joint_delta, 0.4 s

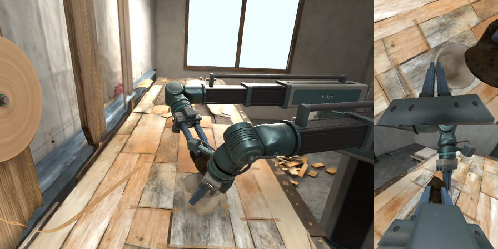R joints 35 121 130 62 -106 -98, 648 -344 163, 27 85 -45, 95 -30 0, 27. L joints -27 186 168 27 -76 -44, 723 -295 63, 1 -49 -87, -93 -33 18, 5. Torso joints 562. Camera 1085 32 467, -65 -66 -37, -72 69 4

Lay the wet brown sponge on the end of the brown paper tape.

R518518518476512493496 L499500500495502500495
